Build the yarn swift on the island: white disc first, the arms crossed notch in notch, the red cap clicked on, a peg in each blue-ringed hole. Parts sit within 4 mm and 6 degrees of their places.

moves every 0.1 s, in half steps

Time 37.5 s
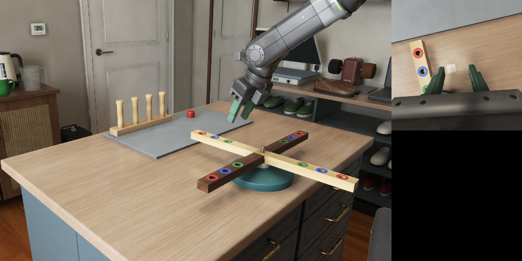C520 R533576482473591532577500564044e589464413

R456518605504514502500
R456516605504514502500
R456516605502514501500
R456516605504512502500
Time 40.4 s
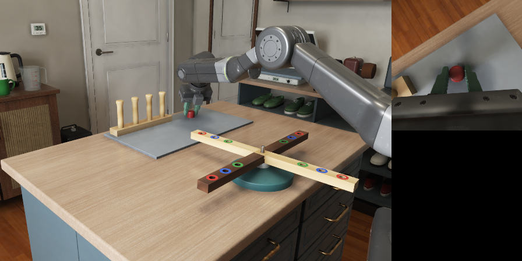C520 R499597563484587547594500533029e554524462

hold
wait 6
R498506504
R496508503
hold
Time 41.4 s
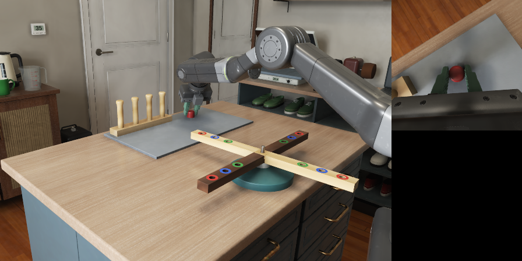C520 R498597563484587547594500533029e554524462

hold
hold
R503476493
R509446478
R520434450
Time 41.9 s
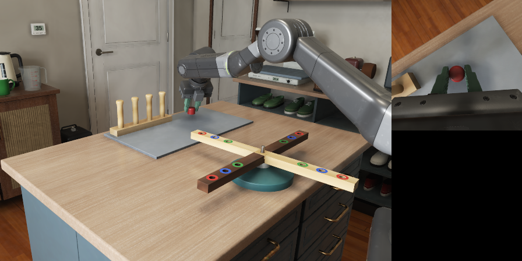C520 R499591561483587547594500533029e555518459

R529450425500498500500
R534466412
R536480406
R538490403
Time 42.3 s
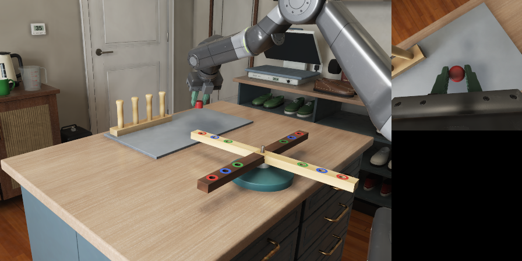C520 R507581542483586548594500534029e563495446

R539496401498498499500
R539500401
R540500404
R538500403
